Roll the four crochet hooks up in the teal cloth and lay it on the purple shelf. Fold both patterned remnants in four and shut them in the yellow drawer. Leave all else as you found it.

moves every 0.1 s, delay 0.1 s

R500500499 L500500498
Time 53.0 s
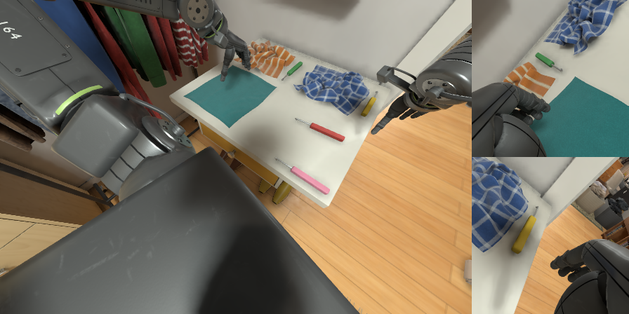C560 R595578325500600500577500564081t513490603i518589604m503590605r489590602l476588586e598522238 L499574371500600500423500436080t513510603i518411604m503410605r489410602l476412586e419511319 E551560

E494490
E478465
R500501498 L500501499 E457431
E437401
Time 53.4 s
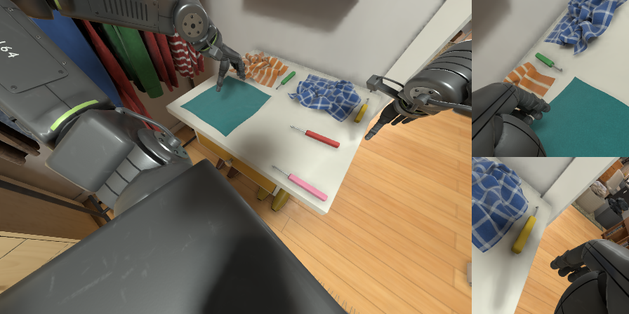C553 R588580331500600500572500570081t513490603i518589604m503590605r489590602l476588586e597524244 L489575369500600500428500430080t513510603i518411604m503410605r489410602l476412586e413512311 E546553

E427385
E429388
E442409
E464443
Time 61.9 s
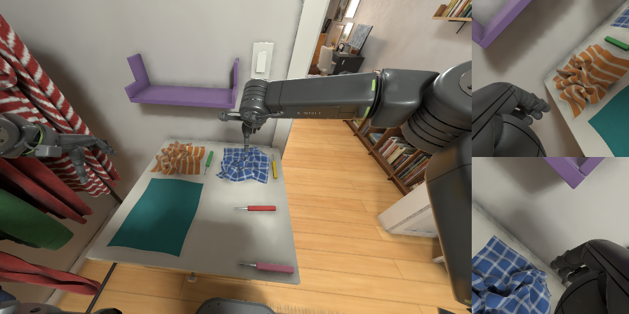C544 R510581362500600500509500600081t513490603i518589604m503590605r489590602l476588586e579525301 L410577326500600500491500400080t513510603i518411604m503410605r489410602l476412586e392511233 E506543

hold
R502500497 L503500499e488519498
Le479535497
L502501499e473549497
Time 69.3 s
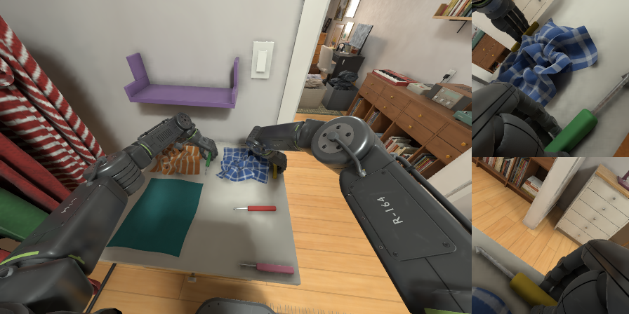C544 R544626374501599516600500492012t513528605i518553605m503552605r489550603l477549592e557548309 L470626385501600509400500508013t513475605i518450606m503450605r489452603l476452592e434574314 E506543

Rt500515495i499491497m500496499 Lt501484495
Rr501497499 Lt501484495i500510497m500505499l500501500
Li500511497r501503499
Lt500484495
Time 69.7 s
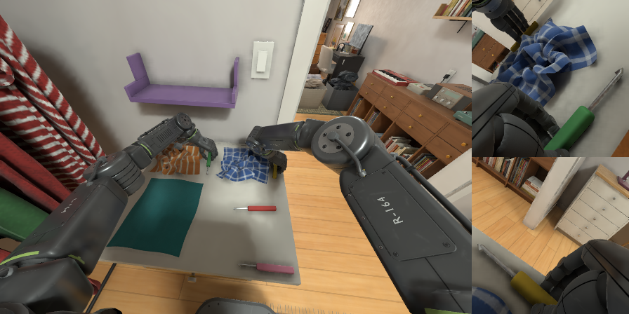C544 R545626374501599516600500492011t514529605i517553605m503552605r489550603l477549592e557548309 L470626385501600509400500508011t513473604i517449605m503450605r489452603l476454592e434574314 E506543

hold
R502502498
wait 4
R501499498 L501500497
R501497497t499515495 L501497496
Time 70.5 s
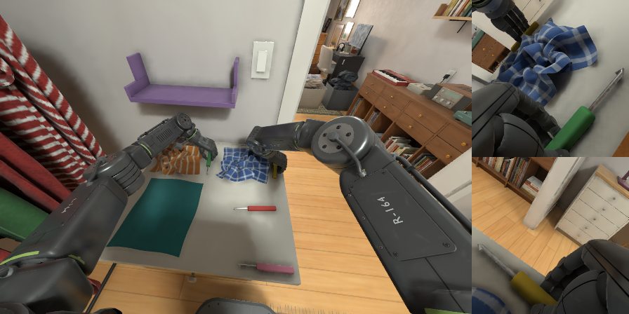C544 R545626374501599516600500492011t514528605i517553605m503551605r490549603l477549592e557548309 L470626385501600509400500508011t513474605i518450606m503451606r490452603l476454592e434574314 E506543

R501491496 L501493495
R502485493 L500488493
R502478489e489482497 L499484487t499484495i499510497e478493494
R502474486e488477496 L499482481e470491490
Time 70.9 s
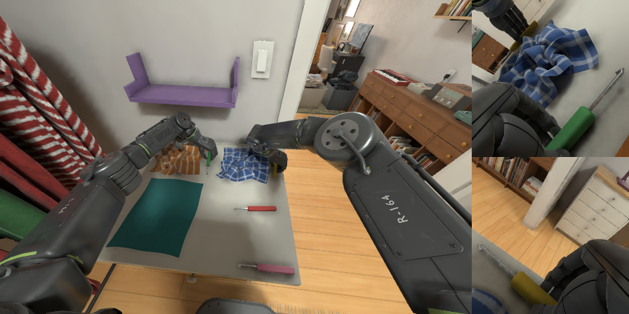C544 R544624373501599516600500492011t514528605i517553605m503551605r490549603l477549592e558545309 L470624384501600509400500508011t513474605i518450606m503451606r490452603l476454592e432574313 E506543

R501476487e487479496 L499484479e469492490
R501481489 L499488482
R501489493 L501493488
hold
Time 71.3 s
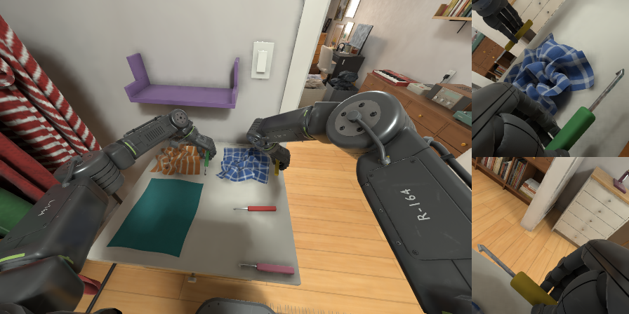C544 R544616369501599516600500492011t514528605i517553605m503551605r490549603l477549592e559536307 L470619378500600509400500508011t513474605i517450606m503451606r490452603l476454592e423571310 E506543

R502499498t498515495
hold
hold
hold
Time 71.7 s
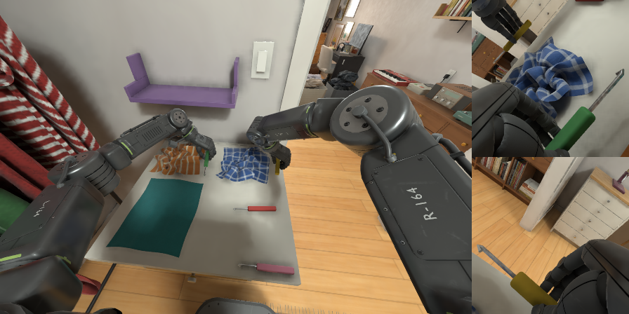C544 R544614368501599516600500492011t513528605i517553605m503551605r490550603l477549592e560535307 L470618377501600509400500508011t513474605i517450606m503451606r490452603l476454592e422571310 E506543

L501500498t498484495m501504498
R503501497 L501500497
L502500496
hold
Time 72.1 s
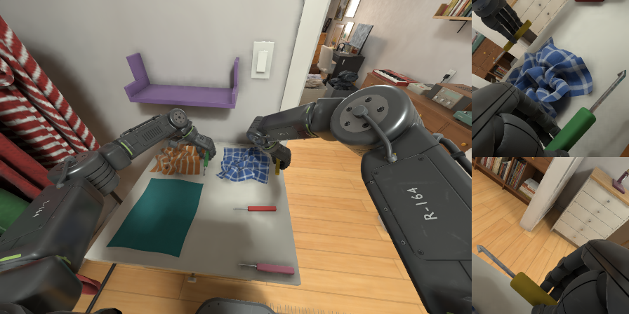C544 R544614368501599516600500492011t513528605i517553605m503551605r490550603l477549592e560535307 L470618377501600509400500508011t512474605i517450606m504451605r490452603l476454592e422571310 E506543

hold
hold
R499500495500497500500 L499499495500497500500
R494498491500494500500 L496498490500494500500
R488496484500489500500e492493498 L492497483500489500500
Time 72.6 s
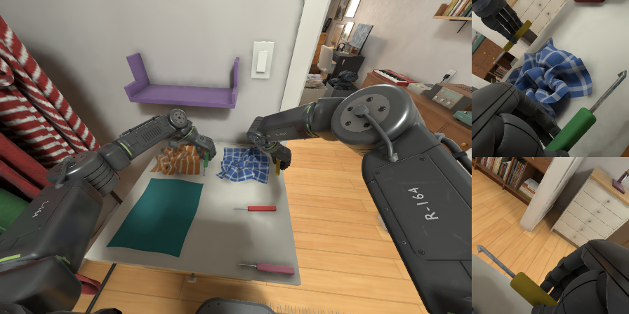C544 R544614368501599515600500492011t513528605i517553605m503551605r490550603l477549592e560534307 L470618376501600509400500508011t512474605i517450606m504451605r490452603l476454592e421571309 E506543

R484494480500485500500e494490497 L490496479500485500500
R482493478500483500500 L489495476500483500500
R481493478500482500500 L489495475499482500500
R480493477500482500500 L488495474499482500500
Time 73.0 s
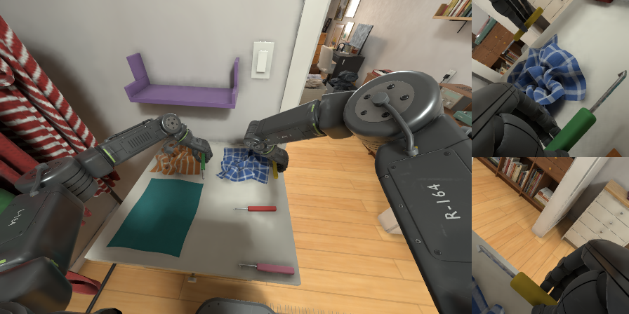C544 R539613362499599515600500508011t513528605i517553605m503551605r490550603l477549592e562529305 L467617371499600509400500492011t512474605i517450606m504451605r490452603l476454592e411570303 E506543

R480494477500482500500 L488495475499482500500
R480493477500482500500 L489495475500483500500
R481493478500483500500 L489495475500483500500
R481494478500483500500 L489495475499483500500
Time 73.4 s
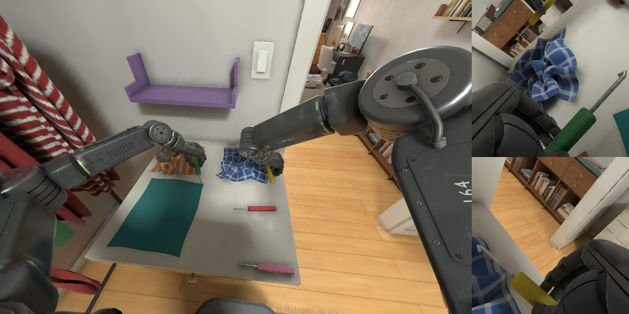C544 R530610354495599515595500532011t513528605i517553605m503551605r490550603l477549592e562521302 L461615361497600509405500468011t512474605i517450606m504451605r490452603l476454592e398568292 E506543

R481494478500482500500 L490495474499482500500
R480494478500482500500 L490496475499482500500
R481493477500482500500e488495498 L490496475500482500500
R481493478500482500500e492499500 L489496475500482500500
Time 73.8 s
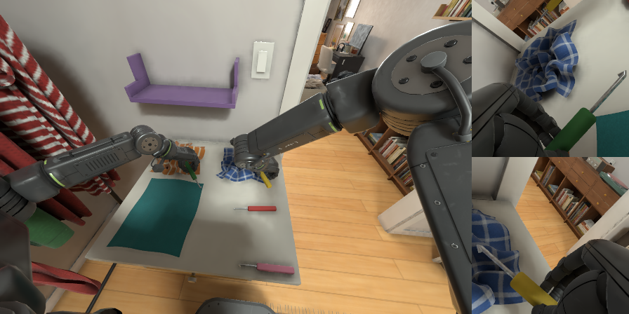C544 R523607346492599514586500552011t513528605i517553605m503551605r490550603l477549592e562516299 L457613353495600508415500448011t512474605i517450606m504451605r490452603l476454592e391565284 E506543

R481494479500483501500e491500500 L490496475499483500500
R484495482500485501500e487500500 L492496479499486500500
R488496486500488500500 L494497484499489500500
R494498491500493500500 L498499490
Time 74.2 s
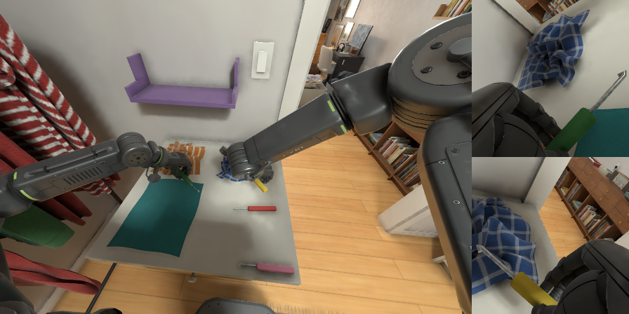C544 R516605340489599512575500566011t513528605i517553605m503551605r490550603l477549592e564515299 L453611346494600507425500434011t512474605i517450606m504451605r490452603l476454592e388564278 E506543

L501500494499497500500
hold
Rt498514495m501496498
hold
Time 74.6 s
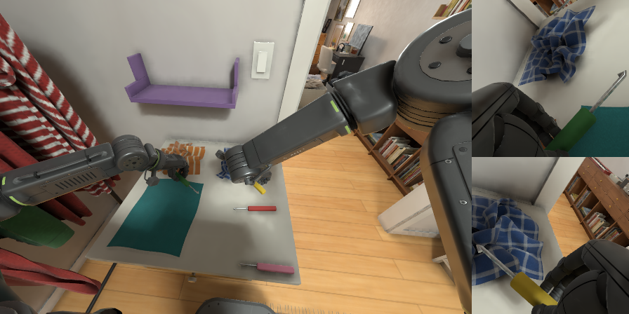C544 R515605338489599511571500571011t513528605i517553605m503551605r490550603l477549592e564515298 L452611344494600506429500429011t512474605i517450606m504451605r490452603l476454592e386563276 E506543

hold
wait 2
R502500500 L503502499i500509497m500503499r500504498
hold
hold
